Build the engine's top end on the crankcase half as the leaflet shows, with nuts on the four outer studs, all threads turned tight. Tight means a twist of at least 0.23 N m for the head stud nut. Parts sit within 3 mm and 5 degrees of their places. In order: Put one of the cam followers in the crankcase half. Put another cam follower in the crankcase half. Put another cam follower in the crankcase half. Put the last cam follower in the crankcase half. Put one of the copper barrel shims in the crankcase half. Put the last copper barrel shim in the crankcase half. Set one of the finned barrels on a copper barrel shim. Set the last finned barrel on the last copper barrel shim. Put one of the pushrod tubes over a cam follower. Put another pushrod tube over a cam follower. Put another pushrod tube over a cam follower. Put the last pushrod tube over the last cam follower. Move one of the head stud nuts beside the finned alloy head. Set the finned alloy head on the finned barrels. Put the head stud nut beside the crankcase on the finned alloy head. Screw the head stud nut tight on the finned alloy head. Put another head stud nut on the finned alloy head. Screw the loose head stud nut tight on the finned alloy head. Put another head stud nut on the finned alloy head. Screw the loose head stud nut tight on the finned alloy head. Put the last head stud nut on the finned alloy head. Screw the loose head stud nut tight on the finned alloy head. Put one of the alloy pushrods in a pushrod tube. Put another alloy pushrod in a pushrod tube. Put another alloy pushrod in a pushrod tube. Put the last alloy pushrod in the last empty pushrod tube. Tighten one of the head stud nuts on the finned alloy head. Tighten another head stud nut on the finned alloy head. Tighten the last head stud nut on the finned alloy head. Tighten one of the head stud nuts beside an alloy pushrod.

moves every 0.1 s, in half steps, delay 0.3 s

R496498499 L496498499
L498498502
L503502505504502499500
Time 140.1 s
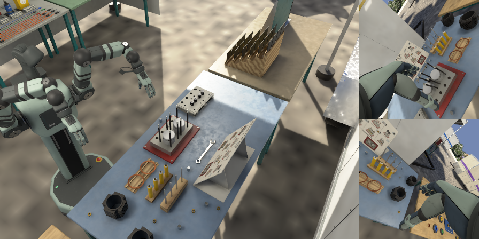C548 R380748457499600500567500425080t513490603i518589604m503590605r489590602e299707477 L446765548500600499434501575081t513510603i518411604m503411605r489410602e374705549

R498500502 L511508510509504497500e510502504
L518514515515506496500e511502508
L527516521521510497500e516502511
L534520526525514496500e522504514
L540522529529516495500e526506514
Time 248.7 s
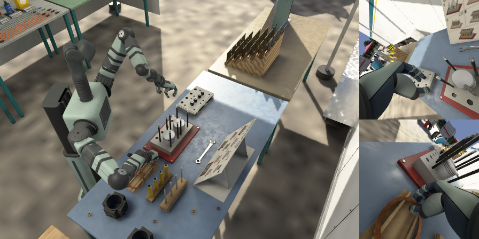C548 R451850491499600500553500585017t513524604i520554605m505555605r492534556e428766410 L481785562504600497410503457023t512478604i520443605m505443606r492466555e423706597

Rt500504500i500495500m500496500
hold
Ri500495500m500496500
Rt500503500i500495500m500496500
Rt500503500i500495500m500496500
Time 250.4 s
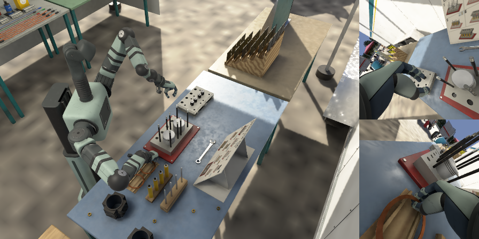C548 R451851490499600500553500585000t513535603i520542605m505543604r492534553e428766409 L481785562504600497410503457023t512478604i520443605m505443606r492466555e423706597

Rr500500498
R498496500r500500498
R496480497t501504499i498497499r500501498
R495464495
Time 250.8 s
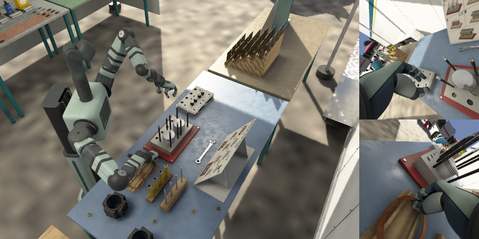C548 R451851490499600500553500585000t512535603i520541605m505542604r492534550e428766409 L481785562504600497410503457023t512478604i520443605m505443606r492466555e423706597

R493458493t501503499
R489458490i499497499m501500500r500501500
R488460484t501503499
R487462482
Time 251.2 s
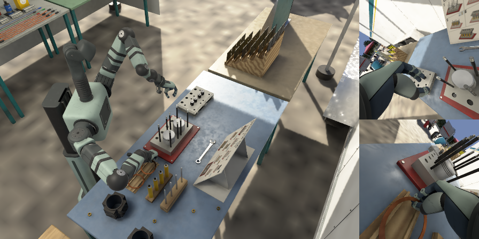C548 R451845490500600500553500585000t512534603i520541605m504542604r492535548e426762408 L481785562504600497410503457023t512478604i520443605m505443606r492466555e423706597

R484466477r500500501
R482470475
R480472472
R479472470
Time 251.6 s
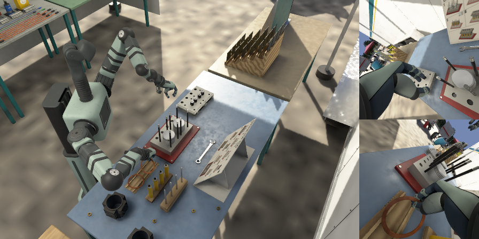C548 R448837486500600500553500585000t512534603i520541605m505543604r492536548e420756403 L481785562504600497410503457023t512478604i520443605m505443606r492466555e423706597

R482466475
R485458481
R490456486500500502500e472490487
R495462491e479500490
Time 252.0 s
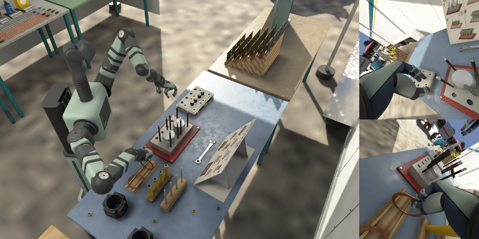C548 R444831480500600500553500585000t513534603i519541605m506543604r492536549e411753398 L481785562504600497410503457023t512478604i520443605m505443606r492466555e423706597

R497478495e489504494
hold
hold
hold
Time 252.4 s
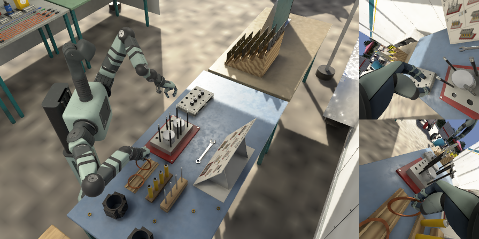C548 R443823477499600500553500585000t513534603i519541605m506543604r492536549e405753395 L481785562504600497410503457023t512478604i520443605m505443606r492466555e423706597

hold
hold
L498498502490502496500
L497498504485502493500
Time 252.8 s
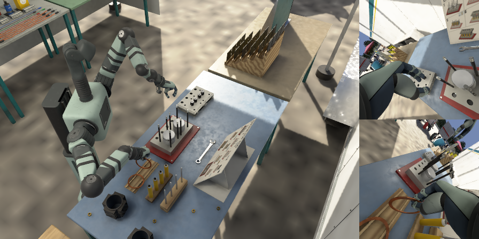C548 R443822476499600500553501585000t513534603i519541605m506543604r492536549e405753395 L481785562504600497410503457023t512478604i520443605m505443606r492466555e423705597

L495500505488500496500
hold
hold
hold
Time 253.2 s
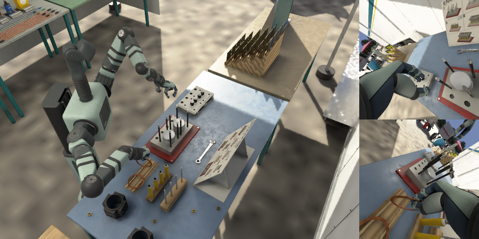C548 R443822476499600500553501585000t513534603i519541605m506543604r492536549e405753395 L481785562507599491410502457023t512478604i520443605m505443606r492466555e421707602

hold
R521486506498504502500 L498498502494500497500
R544470513498508502500 L497498504487502494500
R555452521495512503500 L497500506479502492500
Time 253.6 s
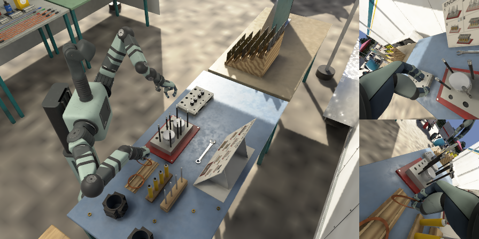C548 R443822476499600500553501585000t513534603i519541605m506543604r492536549e405753395 L481785562507599490410502457023t512478604i520443605m505443606r492466555e421707603

R558440528493518507500 L497500508475502490500
R549434533490524511500 L497500508475502490500
R535432534490530512500 L497500506477500490500
R524428536490532512500 L495500503483500493500
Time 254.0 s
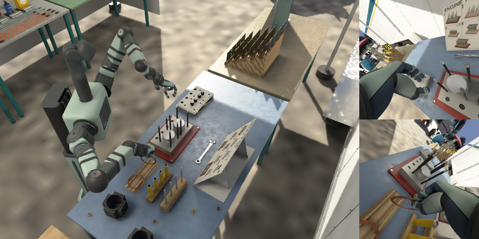C548 R453815479496600497559504581000t513534603i519541605m506543604r492536549e415743403 L481785561511597478409501458023t512478604i520443605m505443606r492466555e418712612

R520428538490530512500 L496498499489502494500
R518428536489530514500e525442571 L498498500492500497500
R518426536491530515500e520450572
R518428536491530515500 L498500500500500500500
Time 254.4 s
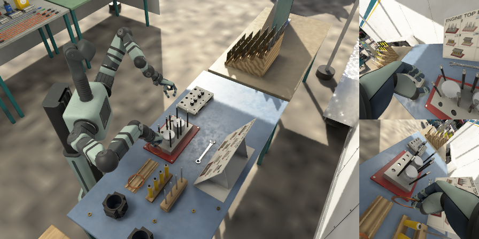C548 R460800487485599491574517565000t513534603i519541605m506543604r492536549e423727417 L481785562517592463409500459023t512478604i520443605m505443606r492466555e414719621

R518430537489532514500
R519438544489532514500
R517450545492530513500e500456595
R514470537495530515500e493466580
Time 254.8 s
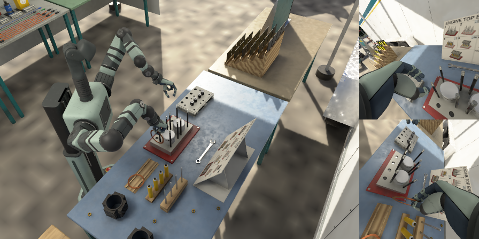C548 R464784495471595489585530544000t513534603i519541605m506543604r492536549e426716434 L481785562518591461409500459023t512478604i520443605m505443606r492466555e414720622

R510482524499530516500e498482560
R509490520503530517500e506496548
R509494520503530517500e507498546
R509496522503530517500e506500548
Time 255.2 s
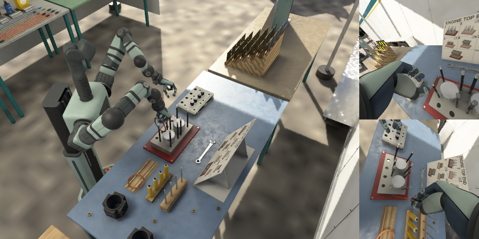C548 R468774504458590493588543521000t513534603i519541605m506543604r492536549e426709452 L481785563518591461409500459023t512478604i520443605m505443606r492466555e414720621

R508496524503530517500e508506548
R506498525501530516500e510510548 L496498499
R506500525501530516500e510510548
R508502526503530517500e511514546
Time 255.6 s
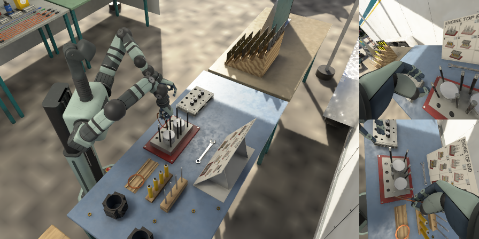C548 R470773510446584506584554501000t513535603i519541605m506543604r492536549e427709462 L481785562518591462409500459023t512478604i520443605m505443606r492466555e414720621

R508502526503530519500e509518546
R506500525503530519500e509518544
R506500525503530517500
R505504521503530517500
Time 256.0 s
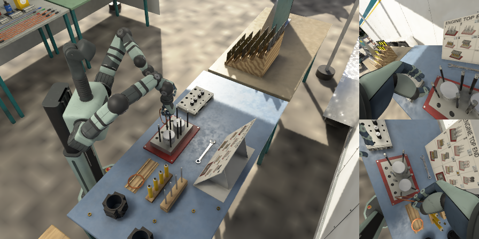C548 R472773517438576521574565484000t513535603i519541605m506543604r492536549e429711472 L481785562518591461409500459023t512478604i520443605m505443606r492466555e414719621

R503508519502528514500
R502516512502518511500e510518512
R501522508501508506500e510514502
R498516502500504502500
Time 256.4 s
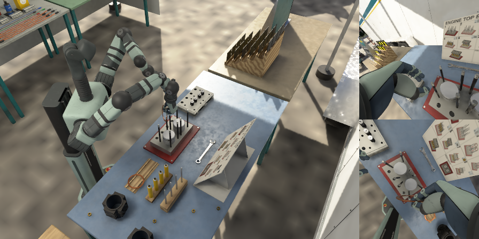C548 R474773523435566537559575469000t512534603i520541605m506543604r492536549e431716479 L481785562518591461409500459023t512478604i520443605m505443606r492466555e414719621

hold
hold
hold
hold
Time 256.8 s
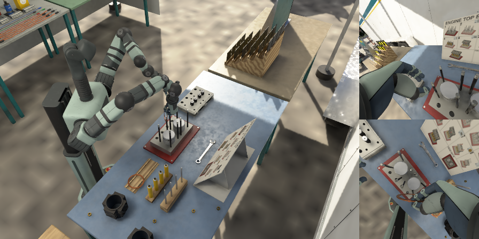C548 R475777525435564542554577465000t512534603i520541605m506543604r492536549e433717479 L481785562518591462409500459023t512478604i520443605m505443606r492466555e414719621

hold
R497498495 L499498496
R495498493
hold
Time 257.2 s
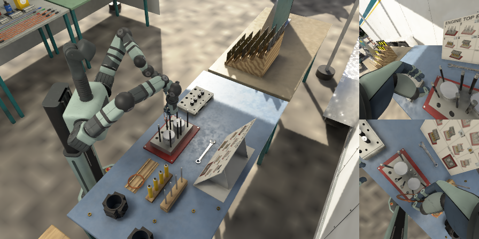C548 R474777525435564542554577466000t512534603i520541605m506543604r492536549e433717479 L481785562518591461409500459023t512478604i520443605m505443606r492466555e414719621

L496498497
hold
R498502500
R498516500
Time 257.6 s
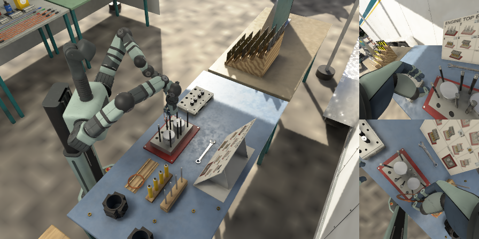C548 R474776524435564542554577466000t512534603i520541605m506543604r492536549e433717478 L481785562518591461409500459023t512478604i520443605m505443606r492466555e414719621

R496534497
R496546497502500500500
R496550497
R496550497
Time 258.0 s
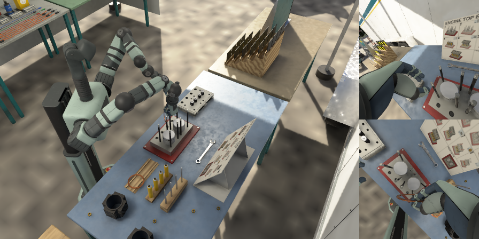C548 R474779525435564542554577466000t512534603i520541605m506543604r492536549e434719477 L481785562518591461409500459023t512478604i520443605m505443606r492466555e414719621

R496550499
R496550499
R498550500
R498548498
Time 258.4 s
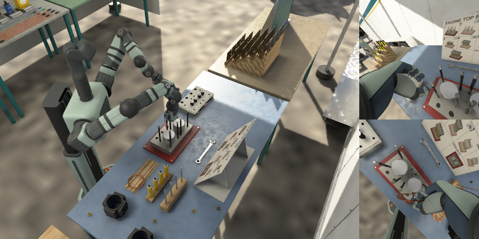C548 R474790524435563542554577466000t512534603i520541605m506543604r492536549e439724473 L481785562518591461409500459023t512478604i520443605m505443606r492466555e414719621

R498544498
R501534496
R503522492
R508512489
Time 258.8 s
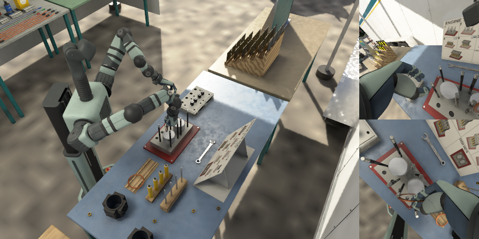C548 R474801525435563542554577466000t512534603i520541605m506543604r492536549e442730471 L481785562518591461409500459023t512478604i520443605m505443606r492466555e414719621

R512506488
R514504488
R514504486
R512506488
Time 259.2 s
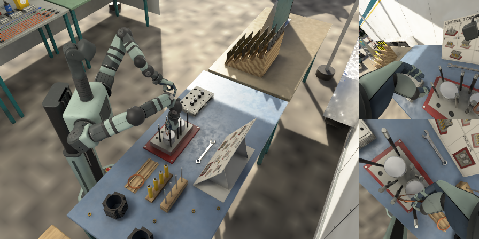C548 R476806523435564542554577466000t512534603i520541605m506543604r492536549e443732471 L481785562518591461409500459023t512478604i520443605m505443606r492466555e414719621

R510510489
R510514489
R508516489
R508516491
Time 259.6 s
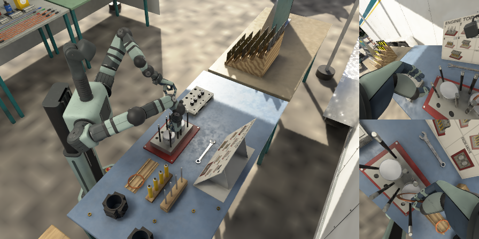C548 R480808521435563542554577466000t512535603i520541605m506543604r492536549e444734472 L481785562518591461409500459023t512478604i520443605m505443606r492466555e414719621

R505516493
R505518493
R505518493
R503518494t501501500i500499499
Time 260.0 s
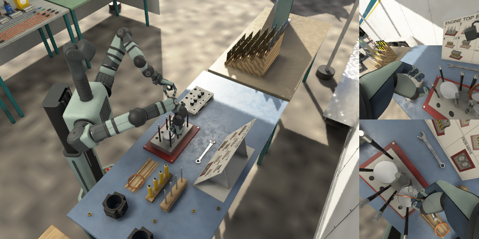C548 R482811520435563542554577466000t512535603i520541605m506543604r492536549e445737473 L481785562518591461409500459023t512478604i520443605m505443606r492466555e414719621

R503518494r500499501
R501520494
R501520494
R501518496r500500501
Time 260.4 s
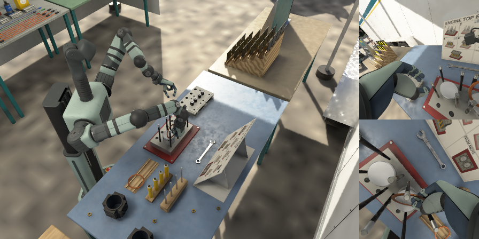C548 R484816519435563542554577466000t512534604i520541605m506543604r492535549e446740473 L481785562518591461409500459023t512478604i520443605m505443606r492466555e414719621

R501518496
R501520496
R499520496
R499520496i499498500
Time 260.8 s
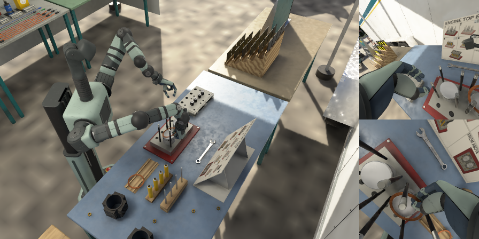C548 R485820518435563542554577466000t513534604i520541605m506543604r492535550e447743474 L481785562518591461409500459023t512478604i520443605m505443606r492466555e414719621

R501518494t500503499
R501512496i499497499r500500499
hold
hold
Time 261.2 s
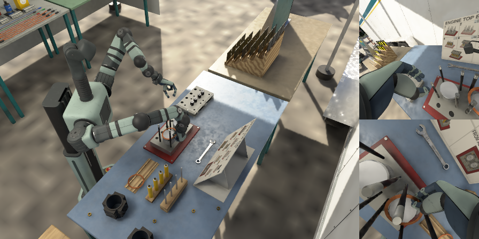C548 R486825517435563542554577466000t513534604i520542605m506543604r492535551e447746474 L481785562518591461409500459023t512478604i520443605m505443606r492466555e414719621

Rt501502499
Rt500501500i500499500
Rt500499500i500501500
Rm500501500
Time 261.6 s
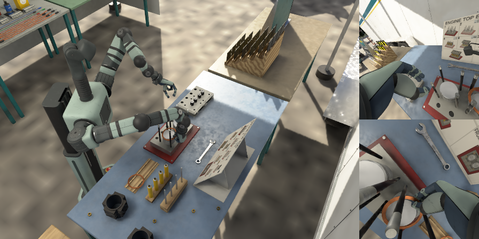C548 R486826517435563542554577466000t512534604i520541605m505542604r492535550e447747474 L481785562518591461409500459023t512478604i520443605m505443606r492466555e414719621

Rt500499500i500503501m500502500
Ri500503500
Rt500498500m500504501
Rt500494500i501510500m500509501r500500501
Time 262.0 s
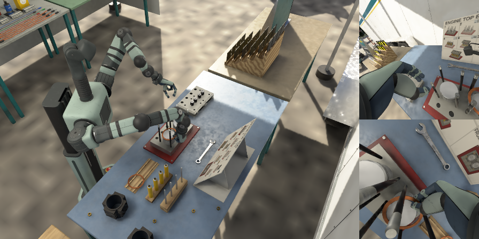C548 R486826517435563542554577466000t512532604i519541605m505542604r492535550e447747474 L481785562518591461409500459023t512478604i520443605m505443606r492466555e414719621

Rt500493500i501514499m500512501r500499503
Rt501495500i500510500m500510501r500499504
Rt501498500i500504500m500503501r500499504
hold
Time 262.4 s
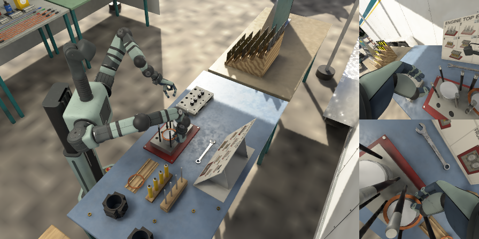C548 R486826517435563542554577466010t512528604i520550605m505550604r492534551e447747474 L481785562518591461409500459023t512478604i520443605m505443606r492466555e414719621

Rt500497500i500501500m500501500r500500502
R494500501498500498500t500494500i500504500m500504500
R489500504497500493500t500498500i500501500m500502500
R487500504497500493500t500496500i500504500m500504500
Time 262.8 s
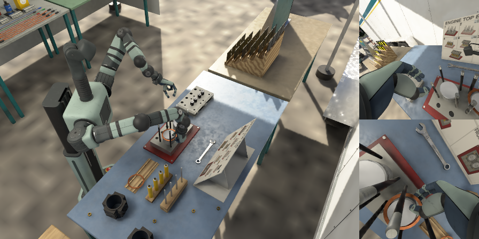C548 R486826517435563542554577466016t513525604i520554605m505554605r492533555e447747474 L481785562518591461409500459023t512478604i520443605m505443606r492466555e414719621

R487502504497500495500t500499500i500502500m500502500
R489504504t500495500i500505500m500505500
R489508504500500498500t500498500i500501500m500501500
R489510504t500495500i500504500m500504500
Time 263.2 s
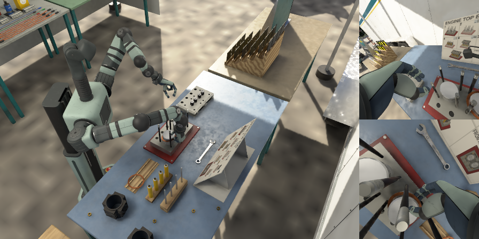C548 R484827518438567541557574464025t513521604i520558605m505559605r492534555e447745473 L481785562518591461409500459023t512478604i520443605m505443606r492466555e414719621

R489510502t500493500i500506500m500506500
R489510502502500502500t500490501i500509500m500511500
R494510501t500491501i500508500m500512500
R503506496502500502500t500494500i500506500m500508500
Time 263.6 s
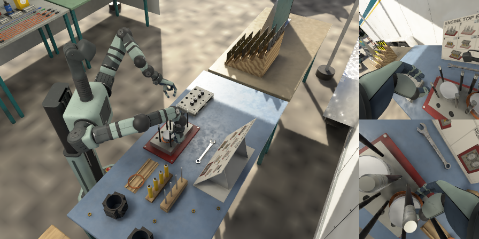C548 R483829519438568540557574464035t512516604i520563605m505565605r492534555e448746472 L481785562518591461409500459023t512478604i520443605m505443606r492466555e414719621

R508500491m500501500
R508490491i500501500m500497500
R503478494
R501458496
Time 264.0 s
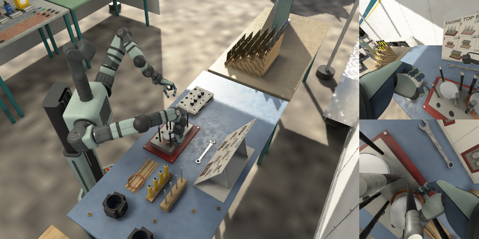C548 R484831519437566541556575465053t512507604i520572605m505575605r492534555e448747473 L481785562518591461409500459023t512478604i520443605m505443606r492466555e414719621

R499444496
R496442497
R496450497
R496470497
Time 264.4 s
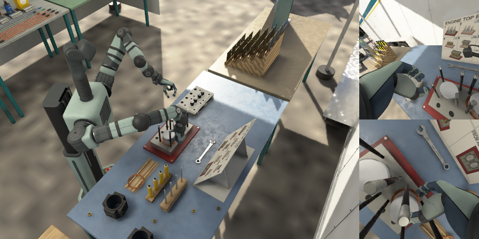C548 R485822518437566541556575465052t512507604i520572605m505572605r492534555e447742473 L481785562518591461409500459023t512478604i520443605m505443606r492466555e414719621

hold
R498498498
hold
R496498497 L496498497t501499500i500501500m500502499
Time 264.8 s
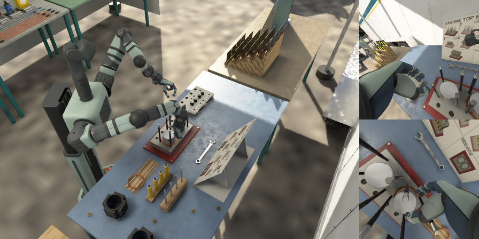C548 R484816518437566541556575465052t512507604i520572605m505572605r492534555e445738473 L481785562518591461409500459023t512478604i520443605m505443606r492466555e414719621

R496480497 L490500484502508500500t501498500
R498458498 L484504465504516501500t501494499i500503499m500504499r500500499
R496446497e492484511 L476508447504526499500t500498500i500501500m500501500r500500501
R496440497e489480514 L472508435506532499500t500498500i500502500m500501500r500499500
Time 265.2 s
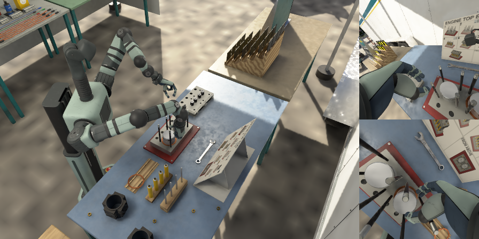C548 R484814518437566541556575465052t512507604i520572605m505572605r492534555e445737473 L481785561517591461408500461021t513478604i520444605m505444605r492466555e415719621

R496438497 L471510432506534499500t500502500i500499500m500499500r500500501
R497438495 L467510430506536499500t500501500i501500500e528496476
R496448485 L467510428506536499500e531496473
R497458469 L469510428506536501500
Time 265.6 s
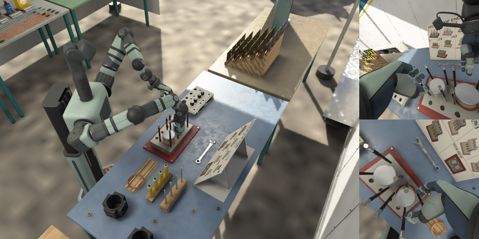C548 R485801518438566541556575465052t512507604i520572605m505572605r492534555e442731474 L475787548509592463402502482017t513475604i520446605m505446605r492466556e418716616

R496470440 L469510428506536501500
R496480414 L467510428506536499500i499500500
R496486402 L468510426506536499500
R496486400 L470510426508536501500
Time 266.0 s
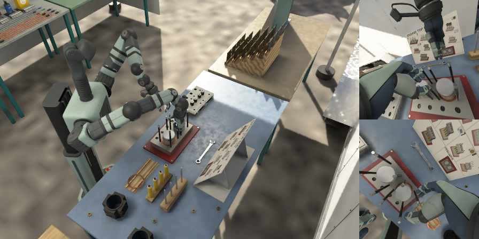C548 R484792511437566541556575465052t512507604i520572605m505572605r492534555e440725471 L468790533499594467401502510018t513476604i521445605m505445605r492466556e425714608

R496486402 L469510430506536499500
R496486404 L467510430504536499500
R495486406 L467510430505536497500e533506449
R496486404 L467512430505536495500e533508449
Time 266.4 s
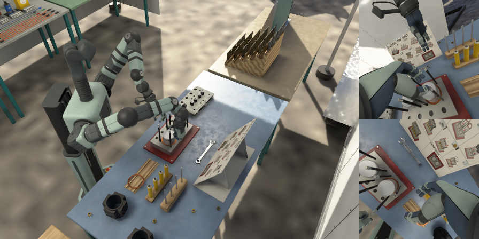C548 R484789489438566542556575465052t512507604i520572605m505572605r492534555e437720457 L461793517491596474407501537018t513476604i520445605m505445605r492466556e431712598

R495488406 L467512430505534495500e529508446
R496488412 L467510430503534494500e526508443
R495488430 L467510432503536494500e522510443
R496490453 L467510432503536494500e520512442
